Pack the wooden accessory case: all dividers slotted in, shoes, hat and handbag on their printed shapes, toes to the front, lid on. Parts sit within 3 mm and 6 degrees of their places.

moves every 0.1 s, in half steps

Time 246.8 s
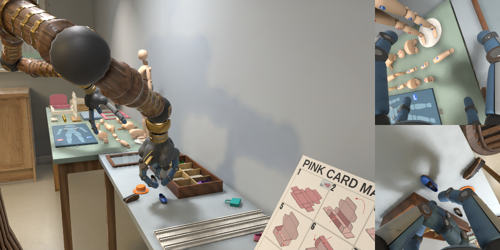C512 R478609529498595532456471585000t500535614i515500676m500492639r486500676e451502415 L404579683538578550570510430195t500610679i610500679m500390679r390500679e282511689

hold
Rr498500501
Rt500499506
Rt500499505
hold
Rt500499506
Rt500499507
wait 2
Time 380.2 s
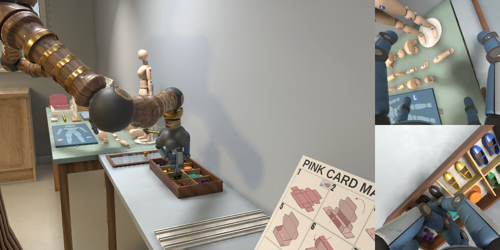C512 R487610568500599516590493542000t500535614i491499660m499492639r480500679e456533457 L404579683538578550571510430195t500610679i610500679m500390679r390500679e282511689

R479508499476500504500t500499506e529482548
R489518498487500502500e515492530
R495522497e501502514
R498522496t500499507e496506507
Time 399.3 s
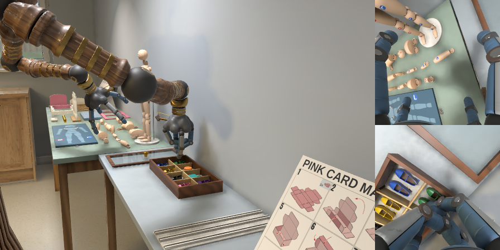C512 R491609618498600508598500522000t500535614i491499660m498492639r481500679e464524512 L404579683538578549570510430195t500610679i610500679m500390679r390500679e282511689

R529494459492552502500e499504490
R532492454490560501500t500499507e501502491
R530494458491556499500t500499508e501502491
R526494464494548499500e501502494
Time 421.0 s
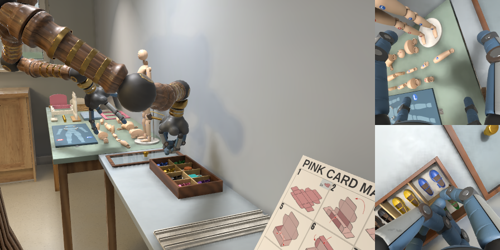C512 R483606605486598515585504552000t500535614i519500678m500492639r509499660e465528493 L404579683538578550571510430195t500610679i610500679m500390679r390500679e282511689

R514506499473524479500e510476553
R513504498478520482500t500499508e506480548
R508502498485514486500e503486537
R504502498491508492500
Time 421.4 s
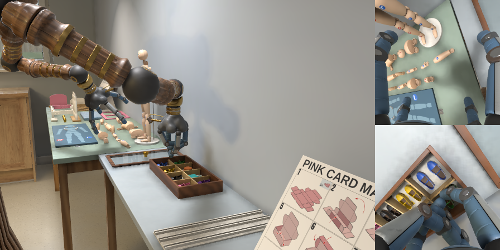C512 R485607605498600502591501541000t500536614i519500678m500492638r509499660e467524502 L404579683538578549570510430195t500610679i610500679m500390679r390500679e282511689

R502500497496504495500
hold
Rt500499507
hold
R497498498502498501500
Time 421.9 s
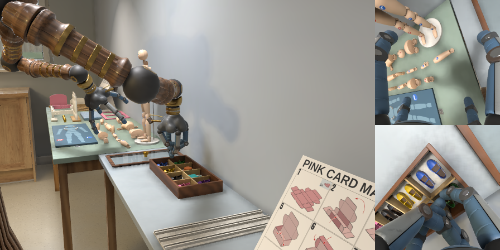C512 R486607605500600500592500539000t500535614i519500678m500492639r509499660e467523503 L404579683538578549570510430195t500610679i610500679m500390679r390500679e282511689

R493498500508494507500
R487498502515486514500t500499508
R481500500522480518500
R477500500528476519500
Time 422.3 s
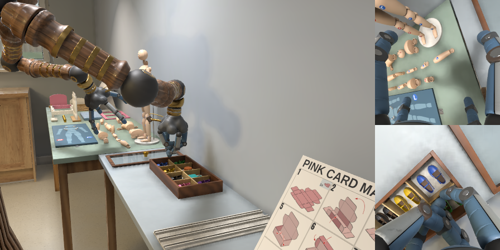C512 R483607606491599510588503548000t500536614i519500678m500492638r509499660e466526498 L404579683538578549570510430195t500610679i610500679m500390679r390500679e282511689

R476500502532474521500
R477500503533476520500e483528466
R479502504530478516500t500499507e483524474
R482508503525482513500
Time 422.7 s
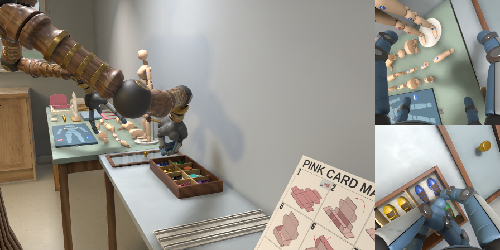C512 R478608608474592529577502564000t500536614i519500678m500492639r509499660e462532489 L404579683538578549570510430195t500610679i610500679m500390679r390500679e282511689

R488518500514490508500
R495526497505496503500
R498528499502500501500t500499508
R498526499
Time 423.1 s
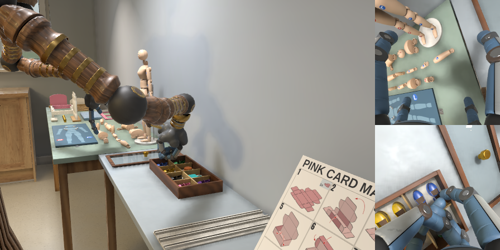C512 R476613608469589533574500568000t500536614i519500678m500492639r509499660e459536489 L404579683538578549570510430195t500610679i610500679m500390679r390500679e282511689

R499518497
R498510496i501500501
R498506496
Rt500499507i502500502
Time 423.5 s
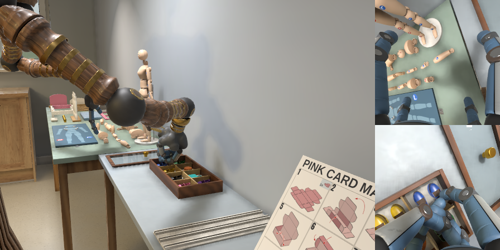C512 R476616608469589534574500568000t500536614i519500678m500492639r509499660e458537489 L404579683538578549570510430195t500610679i610500679m500390679r390500679e282511689

R500500496i503500502
R501500494i504500502
Ri503500502
R499498495t500499508i502500501
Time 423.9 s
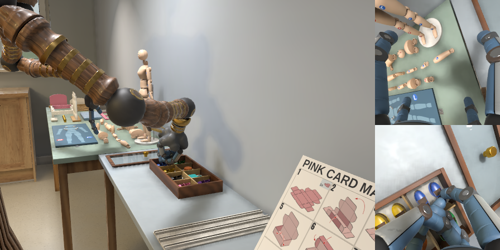C512 R477616608469589534574500567000t500536614i521500680m500492639r509499660e458538489 L404579683538578549570510430195t500610679i610500679m500390679r390500679e282511689

R498492496i500500499
R498486499i498499498
R498480499i497500498
R498480499e510488499
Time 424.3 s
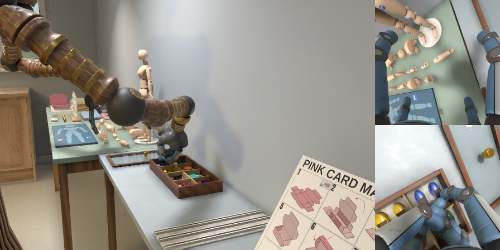C512 R477614608469589533574500567000t500536614i521500679m500492639r509499660e458537488 L404579683538578549570510430195t500610679i610500679m500390679r390500679e282511689

R499486497t500499507i499500500
R499494497
hold
hold
R499496497t500499508
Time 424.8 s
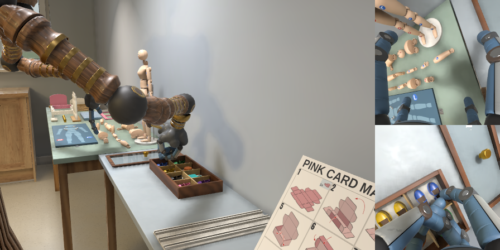C512 R476612608469589533574500567000t500536614i520500679m500492639r509499660e459536488 L404579683538578549570510430195t500610679i610500679m500390679r390500679e282511689

R499492497
R500482496
R504472493498502499500
R510468492493504496500r512501487
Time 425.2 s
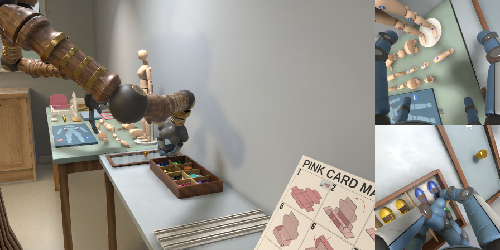C512 R477608607470590533575500567000t500536614i520500679m500492639r509499660e460535487 L404579683538578549570510430195t500610679i610500679m500390679r390500679e282511689

R511472493488508493500t500499507
R513482494480514490500r512501487
R515494495473520486500
R517502499471524482500
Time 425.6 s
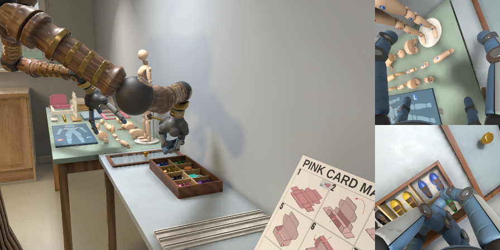C512 R481605606480595522581504559000t500536614i520500679m500492639r509499660e464530490 L404579683538578550570510430195t500610679i610500679m500390679r390500679e282511689

R517506499470524480500t500499508e518466551
R515506498473522479500e516468551
R513506498478520482500
R508504498485516486500
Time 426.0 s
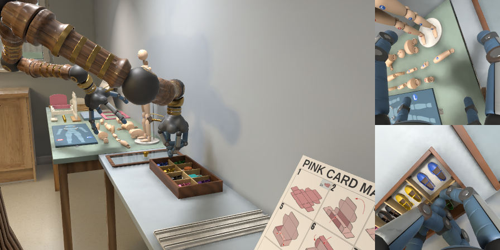C512 R485607605496600505590502543000t500536614i520500679m501492638r510499660e467524500 L404579683538578550571510430195t500610679i610500679m500390679r390500679e282511689

R504502498490510489500
Rt500499507
hold
hold
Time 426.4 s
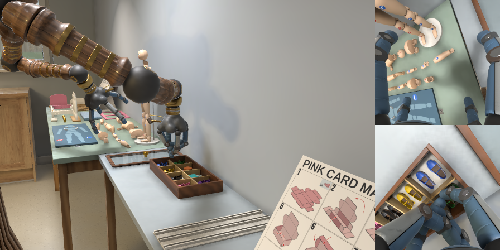C512 R486608605500600500592500539000t500536614i520500679m501492639r509499660e467523503 L404579683538578549570510430195t500610679i610500679m500390679r390500679e282511689

R494498499508492507500
R487498502515484514500t500499508
R481498500522480518500
R478500501527476521500
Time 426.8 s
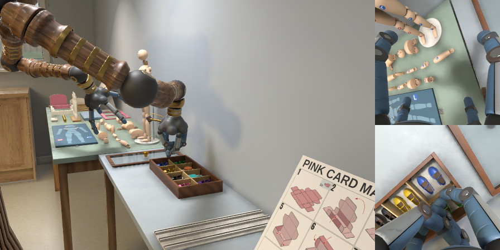C512 R483607606491599510588503548000t500536614i520500679m501492638r510499660e466526498 L404579683538578549570510430195t500610679i610500679m500390679r390500679e282511689

R476500502532474521500e487526460
R477500503533476520500
R480502502530478516500t500499507
R483508501525482513500
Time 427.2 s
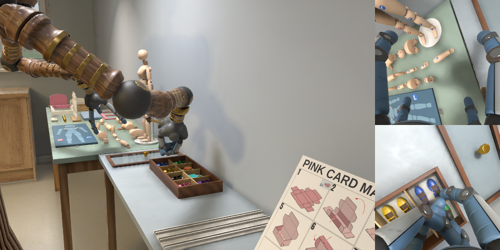C512 R477608608473591530575501566000t500536614i520500679m501492639r509499660e462532489 L404579683538578549570510430195t500610679i610500679m500390679r390500679e282511689

R488518500515490509500
R494526499
R498528499t500499508
R499526497
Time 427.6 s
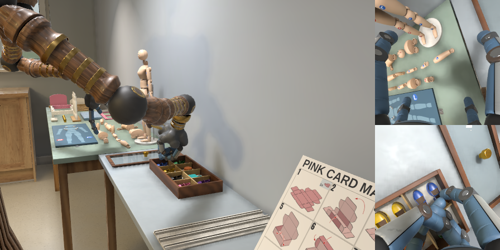C512 R476614608469589533574500568000t500536614i520500679m501492638r510499660e459536489 L404579683538578549570510430195t500610679i610500679m500390679r390500679e282511689

R498520496
R498512496
hold
Rt500499507i501501500
R500500496
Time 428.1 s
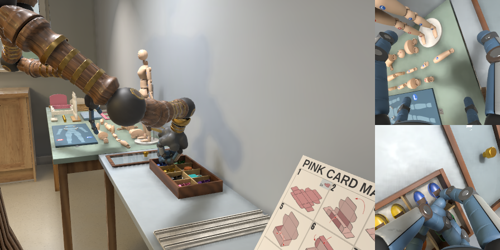C512 R476616608469589534574500568000t500536614i519500679m501492639r509499660e458537489 L404579683538578549570510430195t500610679i610500679m500390679r390500679e282511689

R502500492i502501501
hold
R500498496t500499508i499500500
R499492497i496500499
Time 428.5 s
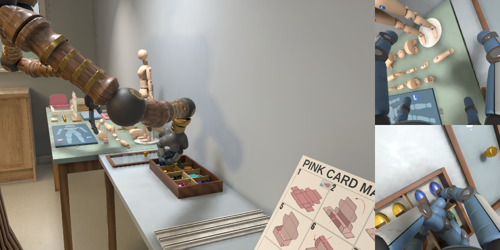C512 R477616607469589533574500568000t500536614i522501680m501492638r510499660e458537489 L404579683538578549570510430195t500610679i610500679m500390679r390500679e282511689

R498486499i494499498e509490501
R498482499i496499499
R498480499i500499500
R497486498t500499507i501500500
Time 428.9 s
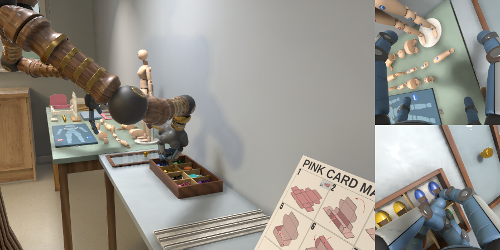C512 R477613607469589533574500568000t500536614i518500679m501492639r509499660e459536488 L404579683538578549570510430195t500610679i610500679m500390679r390500679e282511689

R498494496
R499498497
hold
Rt500499508
R499496497
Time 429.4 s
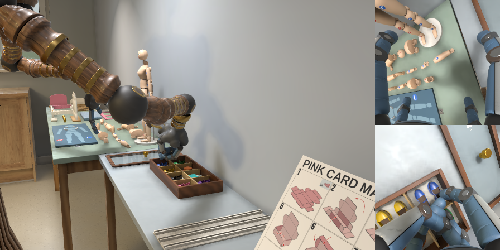C512 R477612607469589533574500568000t500536614i519500679m501492638r510499660e459536488 L404579683538578549570510430195t500610679i610500679m500390679r390500679e282511689

R499490497
R500480496
R504472493498500499500
R507470492493504496500t500499507
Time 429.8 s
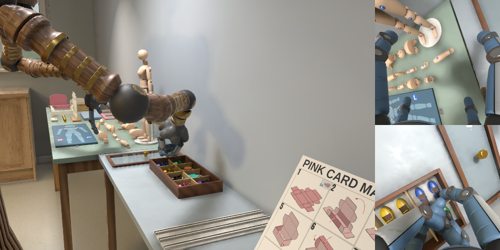C512 R477608607469589533574500568000t500536614i519500679m501492639r509499660e460535487 L404579683538578549570510430195t500610679i610500679m500390679r390500679e282511689

R511472493488510493500
R513482494480516490500
R516494496473520486500e523464535
R517502499471522482500t500499508e522462546
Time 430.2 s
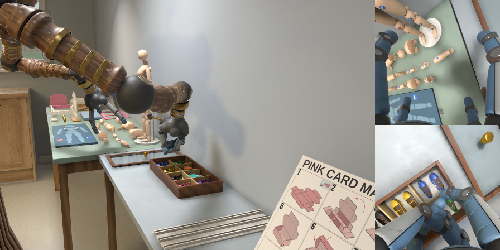C512 R482605606482596520582504556000t500536614i519500679m501492639r510499660e464529490 L404579683538578550571510430195t500610679i610500679m500390679r390500679e282511689

R517506499470524480500
R513508498473524479500
R513504498478520482500
R508502498485514486500
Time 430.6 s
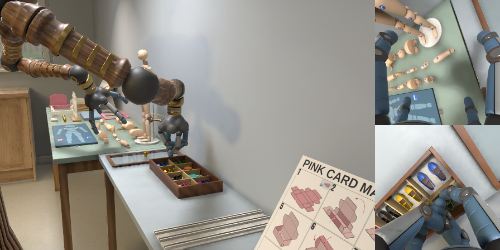C512 R485607605496600505590502543000t500536614i519500679m501492639r510499660e467524500 L404579683538578550571510430195t500610679i610500679m500390679r390500679e282511689

R504502498490510489500t500499507
R502500497
hold
hold
Rt500499508
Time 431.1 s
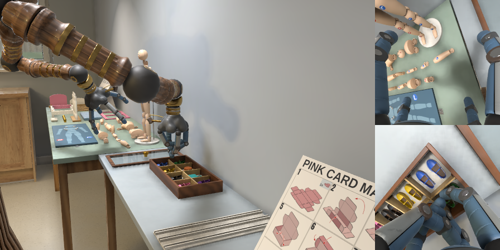C512 R486607605500600500592500539000t500536614i519500679m501492639r510499660e467523503 L404579683538578549570510430195t500610679i610500679m500390679r390500679e282511689

R497498498502498501500
R491498499508492507500
R486498501513486513500
R481500500522480518500
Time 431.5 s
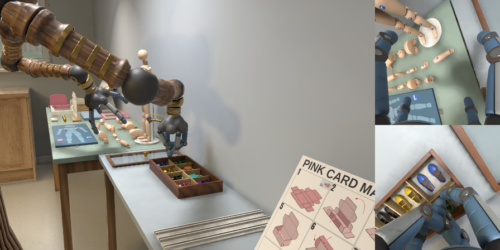C512 R484607606495600505590502544000t500536614i519500679m501492639r510499660e466524500 L404579683538578549570510430195t500610679i610500679m500390679r390500679e282511689

R478500501528476519500t500499507e493522458
R477500503532476521500
R477498503533476520500
R477504503529478518500
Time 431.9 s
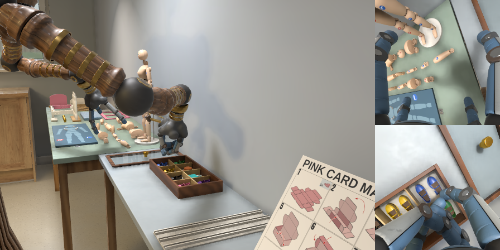C512 R478607607476593527578502562000t500536614i519500679m501492639r510499660e463530491 L404579683538578549570510430195t500610679i610500679m500390679r390500679e282511689

R480508502525482513500t500499508
R488516500516490508500
R497526498
R499528497
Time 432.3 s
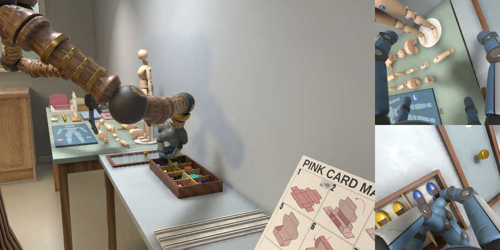C512 R476611608470589534574500567000t500536614i519500679m501492638r510499660e459536488 L404579683538578549570510430195t500610679i610500679m500390679r390500679e282511689

R497526498500500500500
R498520496t500499507e499500509
R499512497
Ri501500500
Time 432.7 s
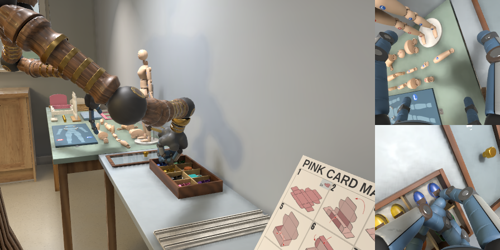C512 R476616608469589534574500567000t500536614i519500679m501492639r510499660e459536489 L404579683538578550570510430195t500610679i610500679m500390679r390500679e282511689

hold
R500500496t500499508i502501501
R500498493i502501501
R500498493i502501501
R500498496
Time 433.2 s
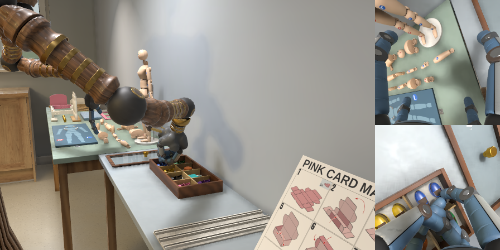C512 R476616607469589534574500567000t500536614i521501679m501492638r510499660e458537488 L404579683538578549570510430195t500610679i610500679m500390679r390500679e282511689

R499492497i499500500
R498486499t500499507i497499500
R498480499i497499499
R498478499i499499499
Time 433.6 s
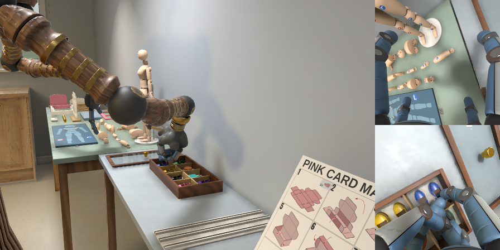C512 R477613607470589534574500567000t500536614i520500679m501492639r510499660e459536488 L404579683538578549570510430195t500610679i610500679m500390679r390500679e282511689

R499486497
Rt500499508
hold
hold
R499496497
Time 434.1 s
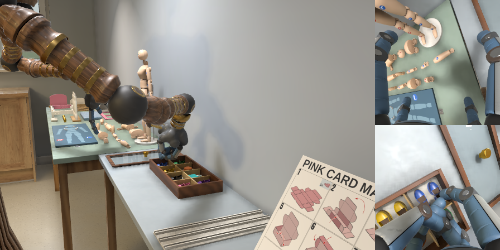C512 R477612607469589534574500567000t500536614i520500679m501492639r510499660e459536488 L404579683538578549570510430195t500610679i610500679m500390679r390500679e282511689

R499492497
R500480496t500499507
R504472493498502499500
R507470492493504496500
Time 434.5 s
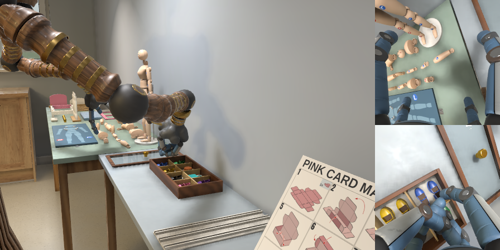C512 R477608607470589533574500567000t500536614i520500679m501492639r510499660e460535487 L404579683538578549570510430195t500610679i610500679m500390679r390500679e282511689

R511472493487508494500
R515482495480514490500t500499508e524466522
R516494496473520486500e524464533
R515502498471524482500e520468545
